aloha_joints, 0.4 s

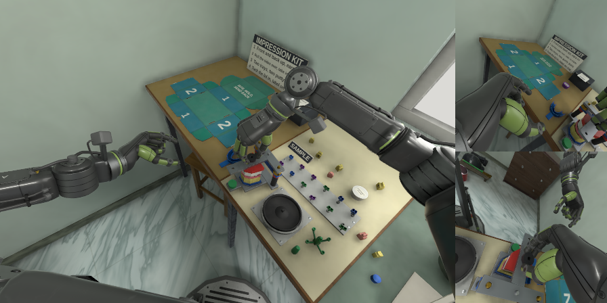R joints 73 20 -70 82 104 -82 -59, 445 10 125, 0 0 -100, -47 89 0, 18, tips 16 28 124, 24 62 126, 6 61 125, -10 43 56, -22 42 51. L joints 16 88 -45 134 -4 -23 150, 418 220 137, 33 -79 -52, -92 -39 1, 41, tips 15 -9 125, 15 -85 125, 6 -44 75, -10 -40 66, -22 -39 60. Torso joints 445. Base. Camera 98 15 559, 63 11 -77, 17 -98 0
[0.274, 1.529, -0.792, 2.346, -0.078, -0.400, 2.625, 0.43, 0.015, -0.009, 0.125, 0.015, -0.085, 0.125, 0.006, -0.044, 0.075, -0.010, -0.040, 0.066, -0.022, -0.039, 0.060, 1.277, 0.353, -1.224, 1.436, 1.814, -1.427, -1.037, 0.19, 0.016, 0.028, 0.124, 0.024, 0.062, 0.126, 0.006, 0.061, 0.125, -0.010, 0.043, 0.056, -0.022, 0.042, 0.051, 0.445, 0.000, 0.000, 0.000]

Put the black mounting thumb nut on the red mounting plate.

[0.274, 1.529, -0.792, 2.346, -0.078, -0.399, 2.626, 0.43, 0.015, -0.008, 0.125, 0.015, -0.085, 0.125, 0.006, -0.044, 0.074, -0.010, -0.040, 0.066, -0.021, -0.039, 0.060, 1.271, 0.353, -1.227, 1.435, 1.809, -1.423, -1.042, 0.03, 0.016, 0.040, 0.121, 0.023, 0.054, 0.123, 0.006, 0.057, 0.123, -0.010, 0.043, 0.056, -0.021, 0.042, 0.051, 0.445, 0.000, 0.000, 0.000]
